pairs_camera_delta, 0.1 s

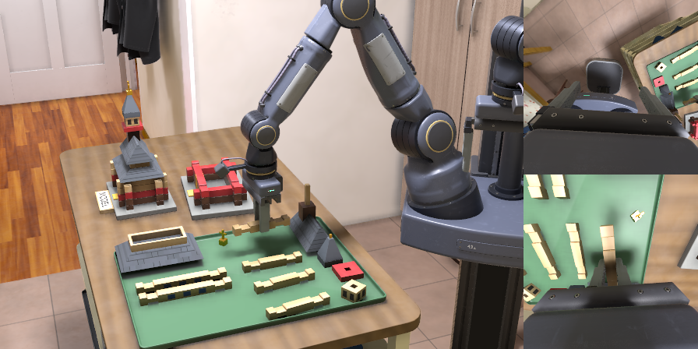R 0 109 1602, 2 91 42, -38 -38 84, 18. L 417 -13 1254, 2 91 42, -97 -9 23, 110. Base. Camera 838, -1 -91 -42

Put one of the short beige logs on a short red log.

R: position x=-25 y=-36 z=+34 rotation rx=+0.1 ry=+2.0 rz=+0.8 grip=-10 | L: position x=+0 y=+0 z=+0 rotation rx=-0.1 ry=+0.0 rz=+0.1 | base forward=+0 left=+0 turn_left=+0.0
